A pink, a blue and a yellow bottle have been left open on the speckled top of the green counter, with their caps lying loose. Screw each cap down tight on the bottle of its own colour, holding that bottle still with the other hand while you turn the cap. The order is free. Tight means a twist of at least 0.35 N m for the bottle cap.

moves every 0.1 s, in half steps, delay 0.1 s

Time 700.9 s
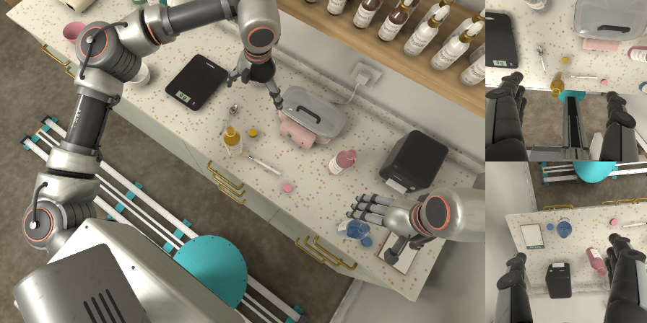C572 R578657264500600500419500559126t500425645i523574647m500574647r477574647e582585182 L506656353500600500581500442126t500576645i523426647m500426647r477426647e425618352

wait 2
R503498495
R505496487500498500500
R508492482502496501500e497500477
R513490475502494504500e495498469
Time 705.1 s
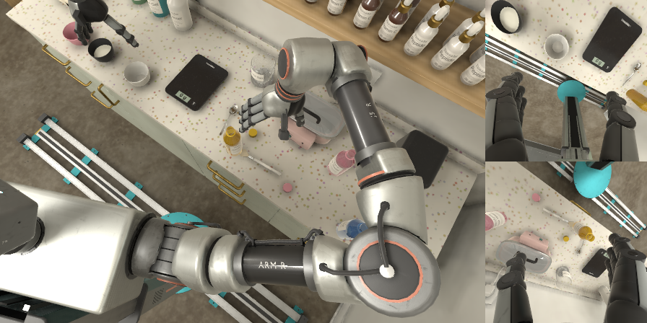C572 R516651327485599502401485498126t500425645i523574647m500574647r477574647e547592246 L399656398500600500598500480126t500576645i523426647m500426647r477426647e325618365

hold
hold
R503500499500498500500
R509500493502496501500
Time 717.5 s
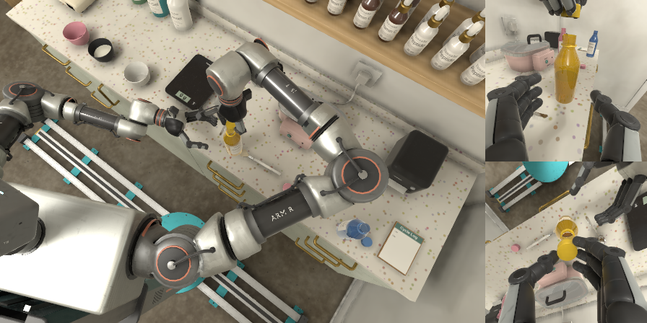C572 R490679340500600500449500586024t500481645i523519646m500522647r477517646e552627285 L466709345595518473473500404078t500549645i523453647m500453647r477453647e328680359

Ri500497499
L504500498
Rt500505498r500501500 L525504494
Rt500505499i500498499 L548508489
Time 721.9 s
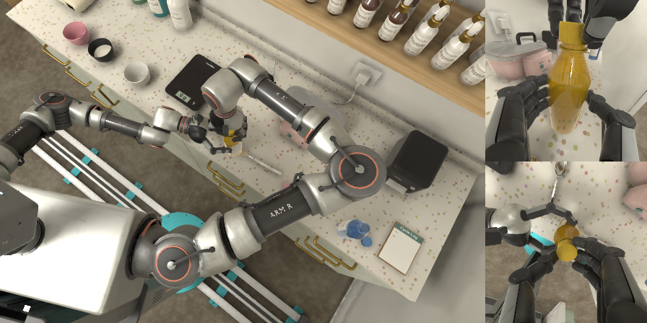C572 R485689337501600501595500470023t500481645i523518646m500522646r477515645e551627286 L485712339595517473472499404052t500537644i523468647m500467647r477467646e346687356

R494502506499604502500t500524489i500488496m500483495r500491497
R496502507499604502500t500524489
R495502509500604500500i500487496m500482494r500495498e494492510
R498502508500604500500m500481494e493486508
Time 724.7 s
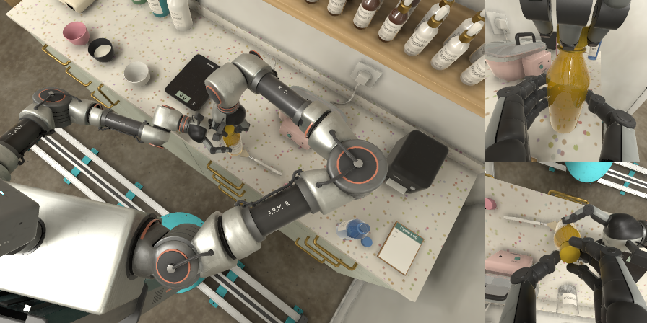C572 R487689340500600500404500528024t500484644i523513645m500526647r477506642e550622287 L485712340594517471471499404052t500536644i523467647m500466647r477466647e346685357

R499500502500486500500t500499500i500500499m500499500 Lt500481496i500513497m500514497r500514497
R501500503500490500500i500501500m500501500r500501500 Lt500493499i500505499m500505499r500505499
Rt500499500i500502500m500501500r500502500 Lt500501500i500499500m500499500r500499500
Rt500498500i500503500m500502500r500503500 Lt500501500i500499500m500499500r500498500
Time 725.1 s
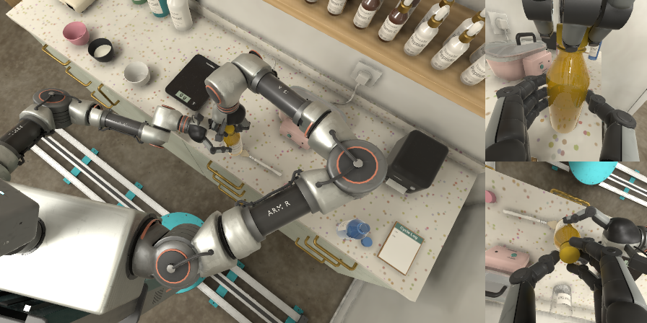C572 R487689340500600500402500521028t500482644i523514645m500528648r477507642e550622287 L485712340595517472472499404054t500537644i523466647m500465647r477465647e346686356

Rt500498500i500504500m500502500r500504500 Lt500502500i500499500m500498500r500498500
Rt500489500i500512501m500507499r500514502 Lt500502500i500499500m500498500r500498500
Rt500488500i500517501m500508499r500518503 Lt500506500i500494500m500494500r500495500
Ri500517501m500505499r500516503 Lt500511501i500487500m500489500r500490500
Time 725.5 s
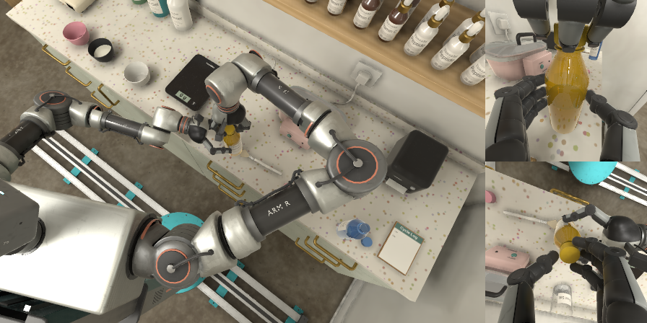C572 R487689340500600500402500521042t500475644i523524645m500534647r477519644e550622287 L485712339595517473472500404060t500540644i523463647m500462647r477462647e346687356

Rt500494500i500507501m500500499r500510502 Li500489500
Ri500501501m500496500r500506502 Lt500506500i500494499m500494499
Rm500495500r500503501 Lt500502500m500498499
Ri500498500 Lt500501500
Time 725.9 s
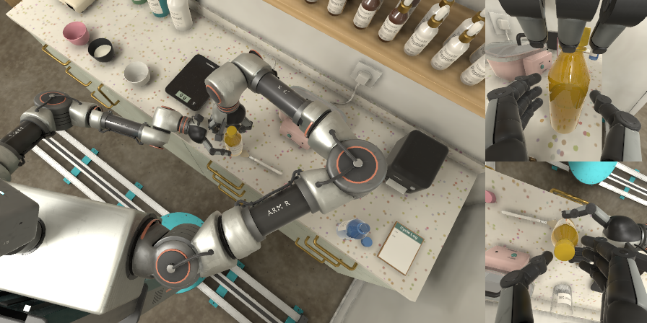C572 R487689340500600500402500521046t500469644i523531647m500532647r477529647e550622287 L485712339595517473473500404077t500548645i523453647m500453647r477453647e346687356

R498496499 L495500501
R498478499 L477496507
R495460501500494500500 L455492513
R471454513500468500500e481472524 L428486520
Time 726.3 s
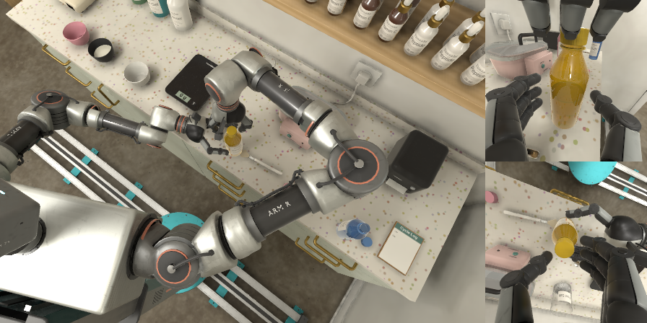C572 R487684340500600500402500519044t500469644i523530646m500531647r477529647e550620287 L480711341595517473473500404078t500549645i523453646m500453646r477453647e341686357

R442458528500438500500e464466553 L407484524
R416470541500420500500 L397484525
R400484548500412500500 L396484522
R394492549500408500500 L398484503
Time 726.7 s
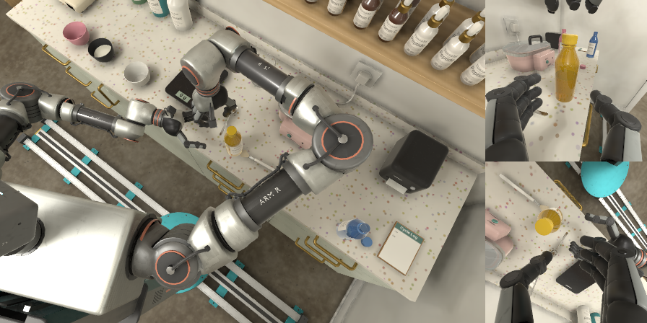C572 R467677350500600500411500455044t500469644i523530646m500530647r477530647e539615302 L456707346595517474473500404078t500549645i523453646m500453646r477453647e320677359

R395494547500408500500 L401488479
R396494546500408500500 L410492451
R396494546502410501500e414498570 L423494434
R407494543502420501500 L441498435
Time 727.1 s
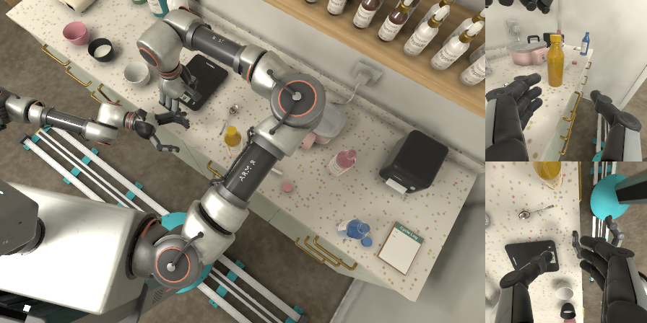C572 R444676361501600499461500408044t500469644i523530646m500530647r477530647e520614321 L437705335595517474473500404078t500549645i523453646m500453646r477453647e300677352

R424496534502432501500 L460500446
R445498526502448501500 L481500470
R463498520502464501500 L496500491
R482498510502482501500
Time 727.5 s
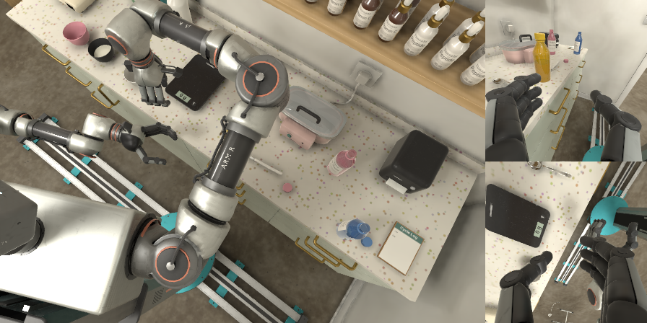C572 R432675366501600500496500400044t500469644i523530646m500530647r477530647e507615329 L433705330595517473473500404078t500549645i523453646m500453646r477453647e294680346

R496500502
hold
hold
B499497496
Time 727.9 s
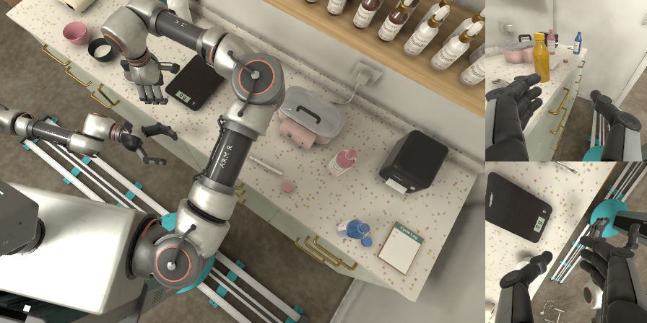C572 R432675366501600500496500400044t500469644i523530646m500530647r477530647e506616329 L433705330595517473473500404078t500549645i523453646m500453646r477453647e294679347

B495489486
B490478472
B486466457
B483456445
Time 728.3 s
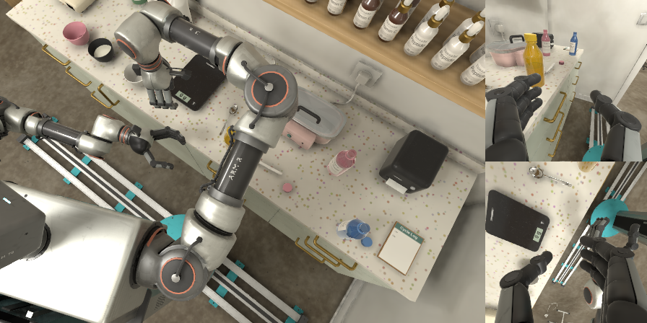C572 R449675358501600500488500401044t500469644i523530646m500530647r477530647e521616315 L447705322592516465465500406078t500549645i523453646m500453646r477453647e311679349

B482448437
B483443432
B485442431
B489443433
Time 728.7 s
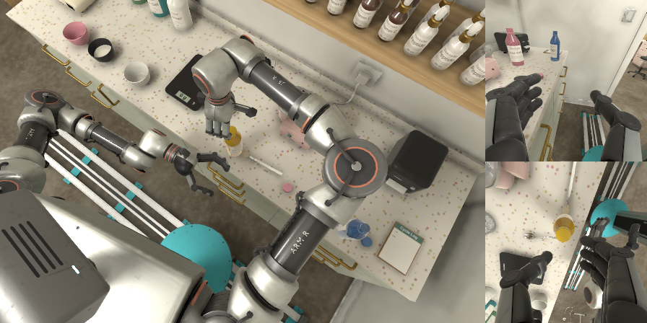C572 R494675331500600500468500405044t500469644i523530646m500530647r477530647e555616274 L485705296583517447446500416078t500549645i523453646m500453646r477453647e356679352

L498500499 B494447438
B496454445
B498464456
B501475470
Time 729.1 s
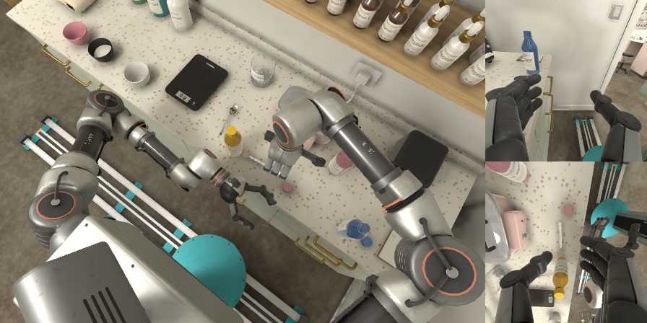C572 R532675303500600501451500413044t500469644i523530646m500530647r477530647e579616239 L516705270572517433432500427078t500549645i523453646m500453646r477453647e396680350

B501488486
hold
hold
hold
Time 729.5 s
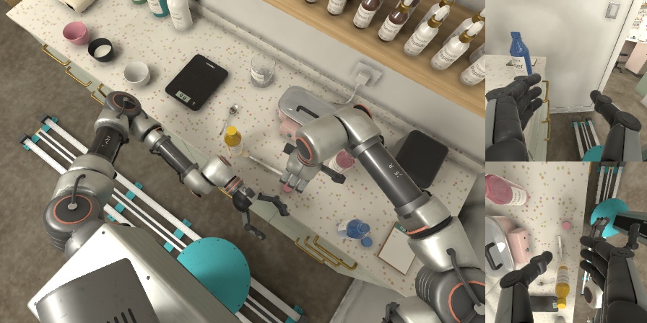C572 R533675302501600500450500413044t500469644i523530646m500530647r477530647e582616235 L517705270571517432431500428078t500549645i523453646m500453646r477453647e402679349

hold
hold
hold
hold
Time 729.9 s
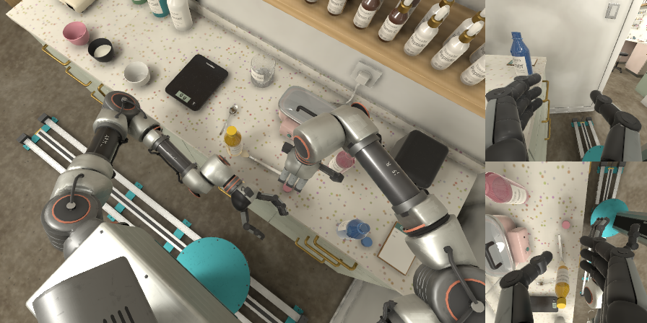C572 R534675301501600500450500414044t500469644i523530646m500530647r477530647e582616235 L518705269571517432431500428078t500549645i523453646m500453646r477453647e402680349

hold
hold
R501502498500496500500 L499500502
R501514498500480500500 L485496514
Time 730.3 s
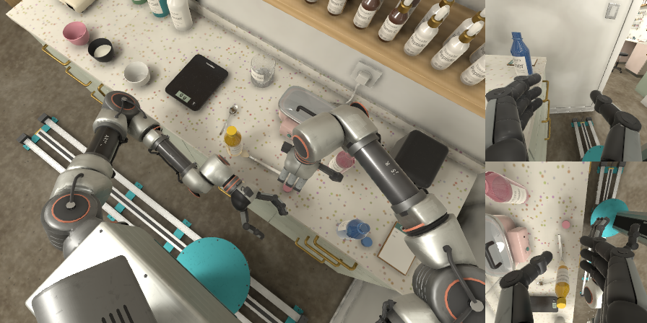C572 R533675302501600500451500413044t500469644i523530646m500530647r477530647e582616235 L517705270571517432431500428078t500549645i523453646m500453646r477453647e402679349

R501528498500458500500 L466492533
R501544498500434500500 L445486553
R499556497500414500500 L432484564
R500560496500406500500 L438486558
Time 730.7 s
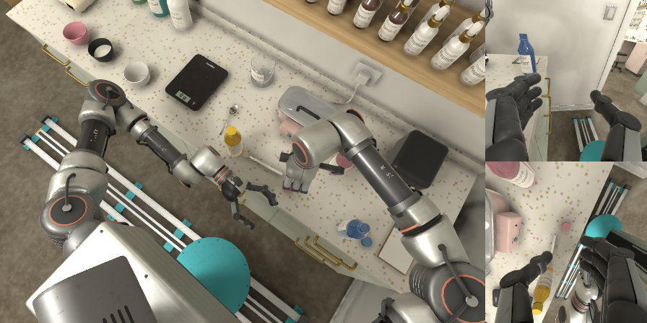C572 R534686301501600500506500400044t500469644i523530646m500530647r477530647e584623235 L504702282572517433432500427078t500549645i523453646m500453646r477453647e391664353

R503562495500406500500 L453488544
R503562495500406500500 L477492523
R502562497500406500500e504534500 L494498506
R502562497500406500500e505534499
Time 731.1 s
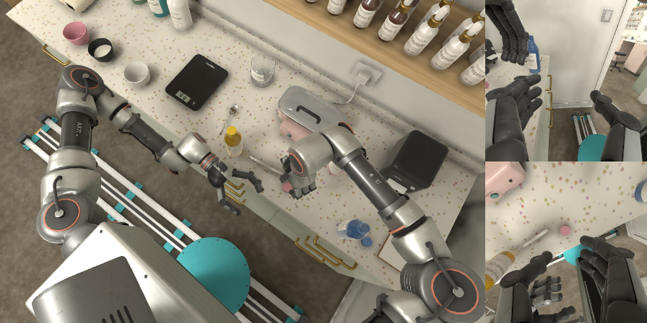C572 R534699300500600500565500424044t500469644i523530646m500530647r477530647e585632235 L499701286572517432431500427078t500549645i523453646m500453646r477453647e386655354

R499560497499406502500e502532501
R499554497500418500500e503532499
R501544498502432501500e504530498
R501532498502448501500e502518501
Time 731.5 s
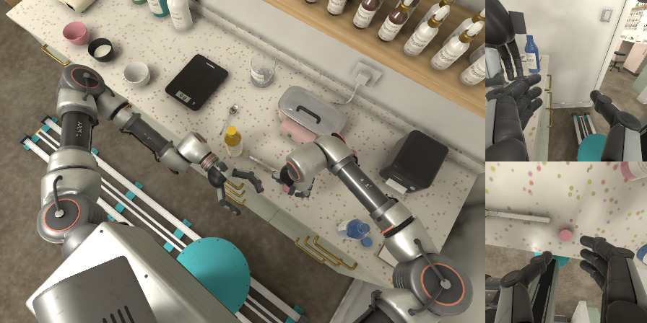C572 R534710300500600500597500477044t500469644i523530646m500530647r477530647e586639236 L499701286571517432431500428078t500549645i523453646m500453646r477453647e386654354

R501526498500462500500e501512503 L500502500
R500512500500480500500
hold
hold
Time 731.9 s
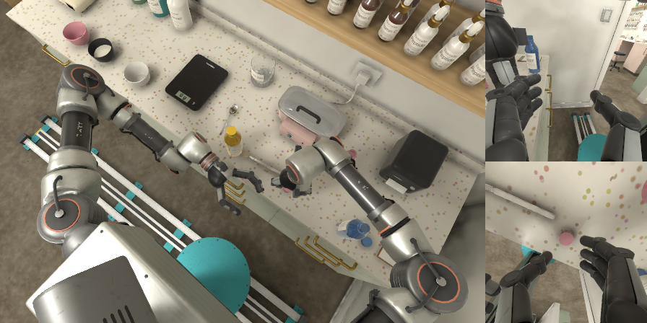C572 R534714299500600500600500495044t500469644i523530646m500530647r477530647e585640236 L499701286571517432431500428078t500549645i523453646m500453646r477453647e386655354

hold
hold
R500518500
R502538501
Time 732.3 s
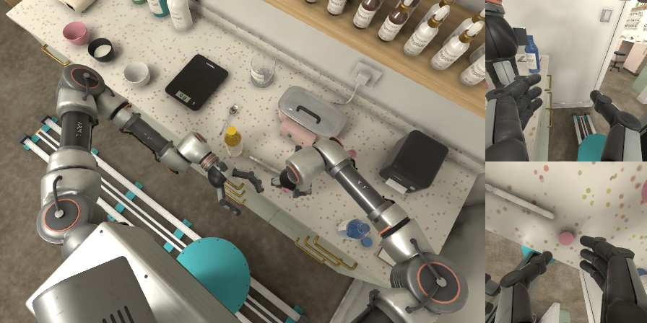C572 R534716299500600500600500494044t500469644i523530646m500530647r477530647e585641236 L499701286571517432431500428078t500549645i523453646m500453646r477453647e386655354

R500548500
R499550502t500502501i500498500m500497500r500497500
R500540500t500507501i500492500m500492500r500491500
R500528500t500506500i500495500m500495500r500496500
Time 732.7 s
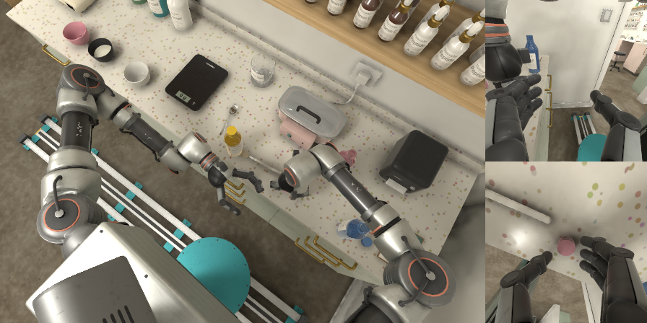C572 R534726299500600500600500494036t500472645i523526646m500526647r477525647e584647237 L499701286571517432431500428078t500549645i523453646m500453646r477453647e386655354

R500514500t500507498i500496499m500496499r500496499
Rt500502500i500499500m500498500r500498500
Rt500504500i500496500m500496500r500495500
Rt500503501
